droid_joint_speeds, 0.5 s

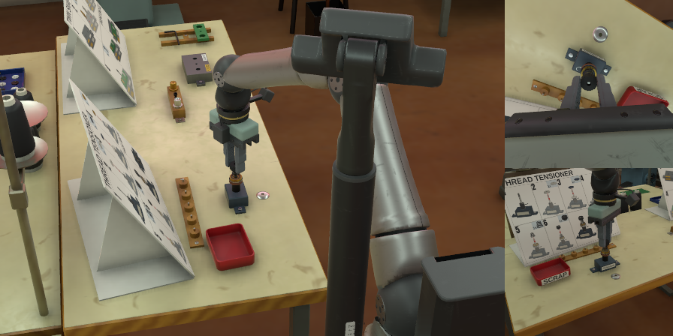R joints 1 44 30 77 -23 64 -88, 627 180 99, 0 0 -100, -87 -49 0, 23. Torso joints 467. Camera -857 427 1143, 80 -15 -57, -20 -98 -2

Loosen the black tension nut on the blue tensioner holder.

[0.23, 0.12, 0.43, 0.01, -0.34, 0.09, -1.84, 1.00, 0.000]
